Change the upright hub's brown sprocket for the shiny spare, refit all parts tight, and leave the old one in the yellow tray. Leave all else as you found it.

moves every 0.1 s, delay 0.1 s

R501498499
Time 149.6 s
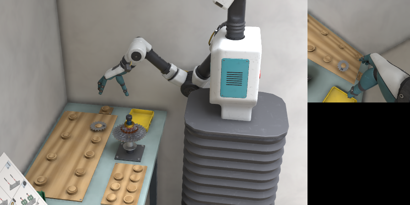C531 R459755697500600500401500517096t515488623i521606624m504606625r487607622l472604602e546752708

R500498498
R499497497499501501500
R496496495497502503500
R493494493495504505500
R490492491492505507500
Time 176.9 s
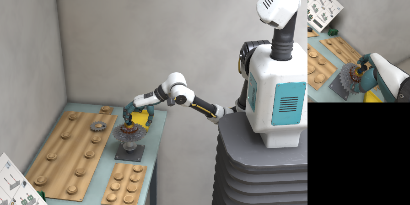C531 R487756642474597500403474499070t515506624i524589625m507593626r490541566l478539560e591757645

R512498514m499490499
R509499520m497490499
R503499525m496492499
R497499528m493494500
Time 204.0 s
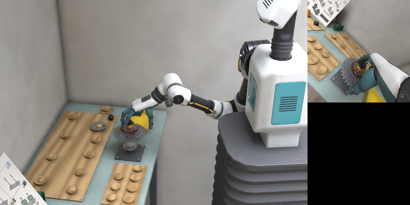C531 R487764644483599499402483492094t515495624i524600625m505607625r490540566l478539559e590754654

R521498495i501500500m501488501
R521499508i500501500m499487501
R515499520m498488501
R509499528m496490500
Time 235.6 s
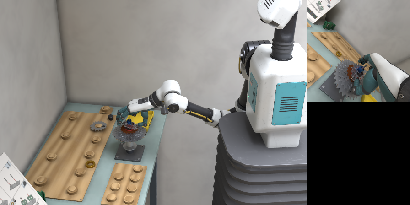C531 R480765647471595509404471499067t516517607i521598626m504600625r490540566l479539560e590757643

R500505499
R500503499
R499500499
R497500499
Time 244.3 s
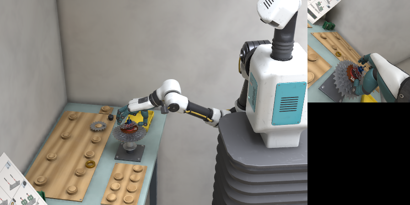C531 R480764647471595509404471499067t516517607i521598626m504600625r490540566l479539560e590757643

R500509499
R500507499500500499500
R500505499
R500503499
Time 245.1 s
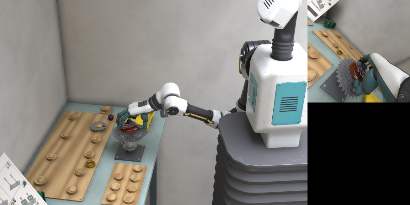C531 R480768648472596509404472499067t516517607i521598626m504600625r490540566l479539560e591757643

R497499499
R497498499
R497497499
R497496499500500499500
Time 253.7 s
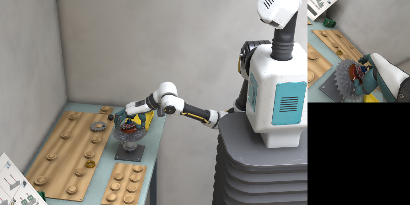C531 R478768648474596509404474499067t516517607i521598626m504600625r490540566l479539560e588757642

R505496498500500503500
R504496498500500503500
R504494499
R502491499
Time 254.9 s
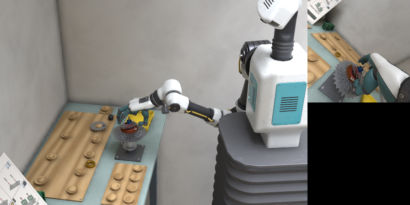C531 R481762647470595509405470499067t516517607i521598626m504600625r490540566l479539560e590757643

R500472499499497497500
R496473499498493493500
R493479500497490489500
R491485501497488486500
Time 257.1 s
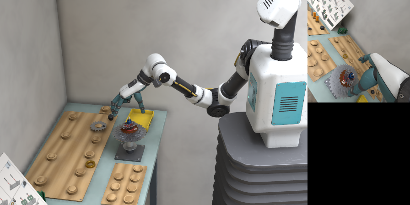C531 R478749648495600499403495478096t515489623i523605624m506606625r490540566l479539560e569747662

Rt500505501i500496501m500496500
R500499499499497500500t500509501i500493501m500489500
R500499499499493500500t500509501m500495500
R500500500498488499500i500495500m500495500
R500501500496485499500t500503500i500499500
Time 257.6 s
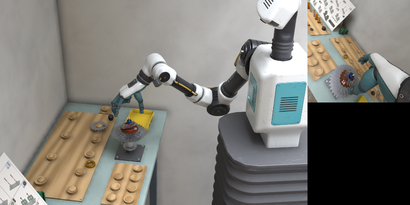C531 R478749648495600497404494473086t515497624i523598625m506599625r490540566l479539560e569745666

R500502500495483498500t500511501i500495501m500493500r500500498l500500498
R500502500495482498500t499500500i501498500m500498500r499500500l499500500
R500501499496481498500r499500500
R500501499496481498500r500500501l500500501
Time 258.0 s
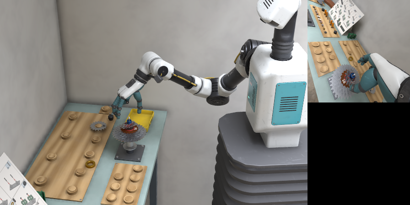C531 R478750648499600491412495452077t515502625i524594626m506594625r490540565l478539559e569738675

R500501499496481497500t500498500
R499502500496482497500
R499502499496482497500
R499502499496482497500
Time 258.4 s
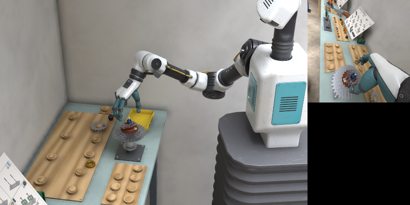C531 R478751648505599487425495434082t515498625i524595626m506595625r490540566l478539560e565735677

R500501499497485497500
R500500499498488498500
R501499499499493499500
hold
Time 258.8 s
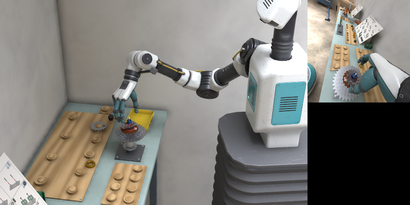C531 R477752648511598484439494421081t515499625i524595626m506595625r490540566l479539560e559734675

hold
hold
hold
R499504501498500497500t500502500i500498500m500498500
R497511503494500494500t501506500i499497500m500496500r500500499l500500499
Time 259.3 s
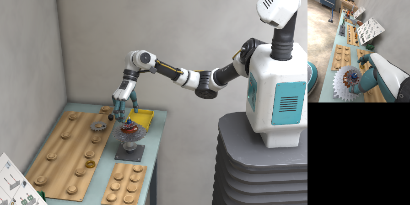C531 R477753648513598484442494419081t515499625i524595626m506595625r490540566l479539560e558733675

R496516504492501492500t500501500i500499500m500498500r499500500l501500500
R496516504492501492500t500509501i499495501m500494500r500500499l500500499
R498512502t500498500i500501500m500501500r500500501l501500500
R500509499497500498500i500501500
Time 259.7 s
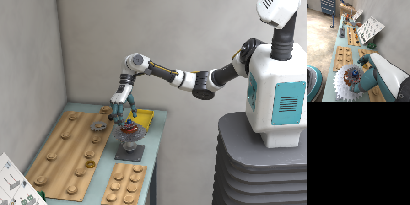C531 R476759649522594474440492420070t515505625i523591626m506590625r490540566l479539559e555733672

R503508497t500495499
R504508497
R504508497
R503507497
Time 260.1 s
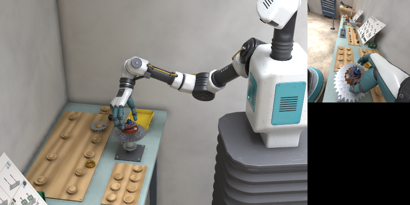C531 R477762649522594473440491420078t515501624i524593626m506593625r490540566l479539559e555734672

hold
R501501499
hold
hold
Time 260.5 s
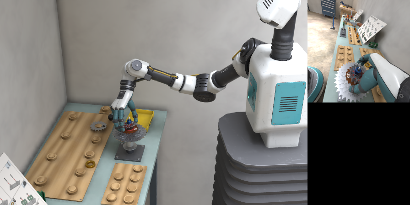C531 R477764648522594473440491420078t515500624i524593626m506593625r490540566l479539559e556735671

hold
hold
hold
R502497499
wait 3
Rt501506500i497495500m498494500
hold
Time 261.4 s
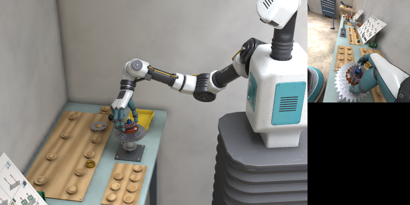C531 R477764648522594473440491420078t515500624i524593626m506593625r490540566l479539559e556735672

hold
Rm499498500
hold
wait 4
R501499499499500497500
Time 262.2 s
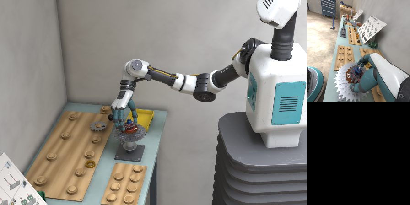C531 R477764648522594473440491420067t516506624i521588626m504587625r490540566l479539559e556735672

R500499499497500495500
R500499499
hold
hold
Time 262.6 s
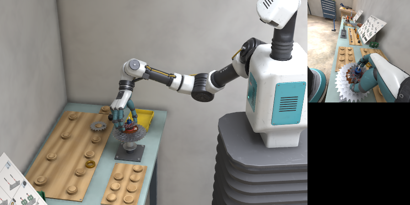C531 R477764648526592470440492421067t516506624i521588626m504587625r490540566l479539559e554734671

hold
Rt500503500i500496500m500496500
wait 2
Rt500502500i500498500m500497500
Rt501504500i501497499m500496500
Rt501505500i501496499m501495500
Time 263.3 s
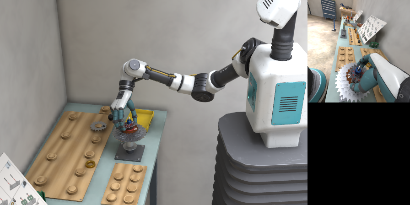C531 R477764648526592471440492421062t516508624i521585626m504584625r490540566l479539559e555734671

Rt500506501i501496499m501494500
Rt500507500i500496499m501494499
Rt500509500i499496500
hold
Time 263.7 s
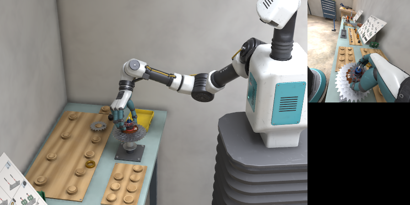C531 R477764648526592471440492421055t516511625i522582624m505578625r490540566l479539559e555734671

hold
hold
Rt499496500i500512500m499514501
Rt498495500i500518499
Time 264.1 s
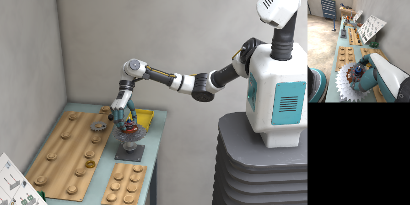C531 R477764648526592471440492421054t516511625i521582625m505578625r490540566l479539559e555734671

Rt498494499i500521497
Rt499498499i500505499
Rt501501500i500495501
Rt501503500i500491502
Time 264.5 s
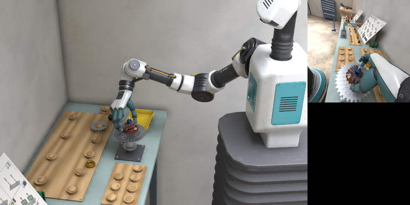C531 R477764648526592471440492421075t515506624i521600623m504591626r490540566l479539559e554734671

hold
Ri500497501
Rt500501500
hold
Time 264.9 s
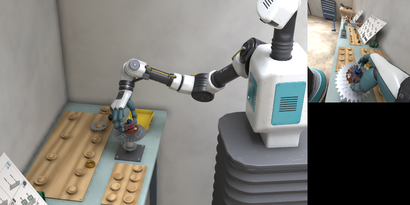C531 R477764648526592471440492421068t516509624i521592625m504592626r490540566l479539559e555734671

hold
Rt499493500
hold
hold
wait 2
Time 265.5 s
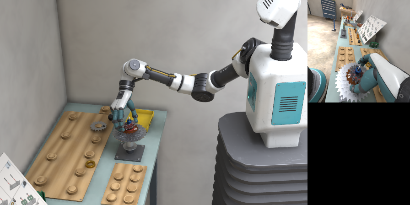C531 R477764648526592471440492421075t515502624i521592626m504592626r490540566l479539559e555734671

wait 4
R500492500501500501500
R499486501502500503500
R499480501504500505500
R501479500506500506500
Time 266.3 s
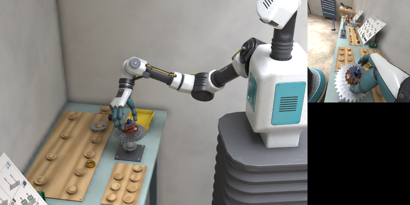C531 R476761649524593472440492420075t515502624i521592626m504592626r490540566l479539559e554734671

R504476497508502508500
R506475495510504509500
R506477495510509509500
R505481496509513508500
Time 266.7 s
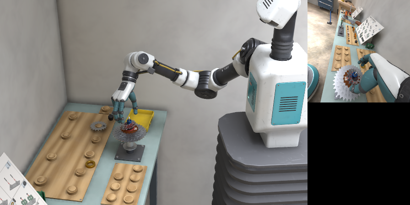C531 R477753648514597482438494422075t515502624i521592626m504592626r490540566l479539559e558733675

R504486497507516507500
R503489497507516506500
R502491497506516506500
R502491497506516505500
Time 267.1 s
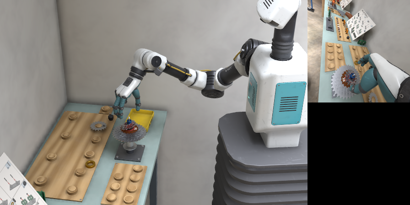C531 R478748648502600491424495435075t515502624i521592626m504592626r490540566l479539559e565734678

R502492498505513504500
R501494498504510502500
R500496499503506501500
hold
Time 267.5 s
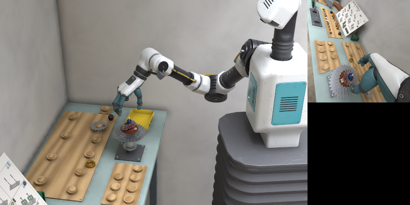C531 R478746648496600497414495449075t515502624i521592626m504592626r490540566l479539559e567739674

R501498499
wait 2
Ri500501500
Rt500496500i498504500m500487497
Rt500491500i496509499m501465482
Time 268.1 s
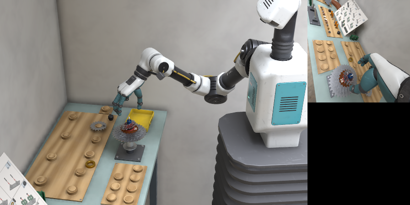C531 R478746648496600498414495449075t515502624i521593626m504591626r490540566l479539559e567739674

Rt500488499i495511498m502457463
Rt500490499i496509498m502467454
hold
hold
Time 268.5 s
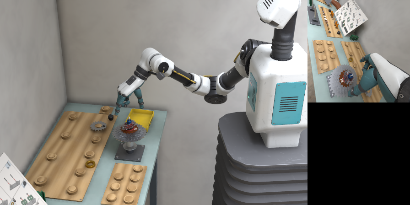C531 R478746648496600498414495449071t514489623i516605624m506545583r490540566l479539559e567739674

Rm500499495
Rt501500500
Rt501501500i500498501m500500499
R500499499500502501500t501511501i500483499
R501499498500507501500t500516500i500482498
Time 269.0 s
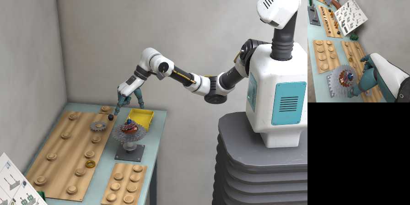C531 R478746648496600498414495449070t515489623i515605624m506543574r490540566l479539559e567739674

R502500498500512502500t500515497i500486496
R503500497501516502500t500512491i501487484
R502501498502519502500t501513484
R502501497502520502500t500510486i500497492
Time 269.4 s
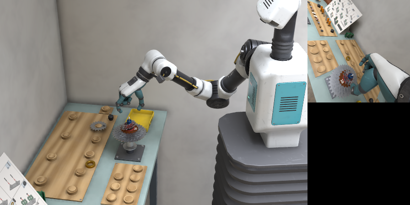C531 R478747648493600499406493467035t516511616i516578611m506543574r490540566l479539559e569744667

R502501497502520502500t500505491i500499496
R502501497502520502500t499502499i500498499r500500499
R502501498502521502500t500508500i502490496m500500498r500500497l500500498
R502501498503521502500t500504499i500498499m500500499r500500499l499500500
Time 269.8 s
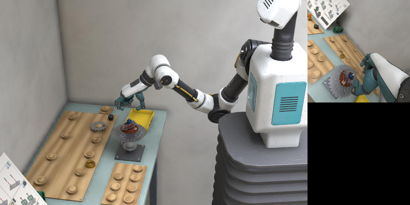C531 R479747647491600503401491489029t516516608i516577608m506543574r490540566l479539559e569750655

R502501498503520501500t500499499i500502500m500500501r500500501l500500501
R502500497503520501500t500496499i499505501
R502501497503520501500m500500501
R502501498503521501500
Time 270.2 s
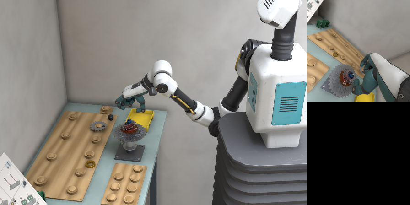C531 R479748647491599508402489516028t516517607i516577608m506543574r490540566l479539560e567754637

R502501498503520501500
R501500498503519501500
R501500498503517501500
R501500498502515501500
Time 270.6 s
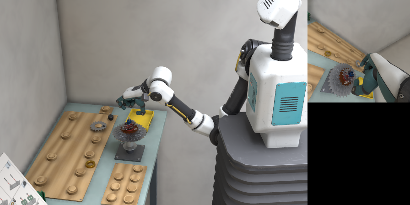C531 R480749646492599514410487542028t516517607i516577608m506543574r490540566l479539560e566754619

R501500498502510500500
hold
hold
hold
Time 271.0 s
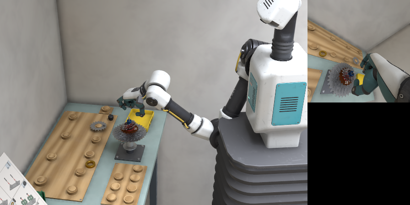C531 R480749646494598516415486550028t516517607i516577608m506543574r490540566l479539560e565753615

hold
Ri505492504m500495503
Ri505491505m500499508
Ri504491504m499505513
Ri501497504m499506513
Ri500501504m499508513
